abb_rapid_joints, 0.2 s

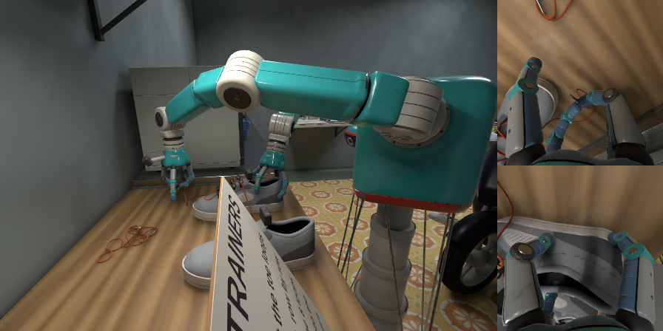R joints 92 8 -83 86 80 -58 -72, 370 172 53, 9 39 -92, -99 16 -3, 91, tips 0 -57 123, 59 0 123, 0 48 123, -54 0 123. L joints 101 39 -123 50 -47 69 47, 613 294 75, 0 1 -100, 86 50 0, 0, tips 0 6 112, 74 0 122, 0 -7 112, -75 0 122. Torso joints 458. Base. Camera 100 817 364, 43 -85 -30, -89 -45 -3
T_ROB_R: MoveAbsJ [91.9,7.8,-82.5,85.6,79.8,-58.1,-72.5], vmax, fine, tool0;
T_ROB_R: g_MoveTo 91.4;
T_ROB_R: Set_thumb [0.0,-56.9,122.8];
T_ROB_R: Set_index [58.7,0.0,123.2];
T_ROB_R: Set_middle [0.0,47.9,122.8];
T_ROB_R: Set_ring [-53.7,0.0,122.9];
T_ROB_L: MoveAbsJ [100.5,38.7,-122.8,49.8,-47.0,68.9,47.3], vmax, fine, tool0;
T_ROB_L: g_MoveTo 0.0;
T_ROB_L: Set_thumb [0.0,5.9,111.9];
T_ROB_L: Set_index [74.1,0.0,122.4];
T_ROB_L: Set_middle [0.0,-7.2,112.1];
T_ROB_L: Set_ring [-74.7,0.0,122.5];
Set_torso [458.0];
Set_base [0.0,0.0,0.0];

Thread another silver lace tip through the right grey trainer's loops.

T_ROB_R: MoveAbsJ [91.6,7.8,-82.4,85.4,80.3,-57.9,-72.9], vmax, fine, tool0;
T_ROB_R: g_MoveTo 76.6;
T_ROB_R: Set_thumb [-1.0,-21.9,117.8];
T_ROB_R: Set_index [15.7,-13.0,117.2];
T_ROB_R: Set_middle [-7.0,14.9,114.0];
T_ROB_R: Set_ring [-5.7,-12.0,109.9];
T_ROB_L: MoveAbsJ [99.3,39.5,-123.1,50.8,-47.6,66.9,47.4], vmax, fine, tool0;
T_ROB_L: Set_thumb [0.0,-3.3,103.8];
T_ROB_L: Set_index [74.3,0.0,122.3];
T_ROB_L: Set_middle [0.0,6.7,101.1];
T_ROB_L: Set_ring [-74.0,0.0,122.5];
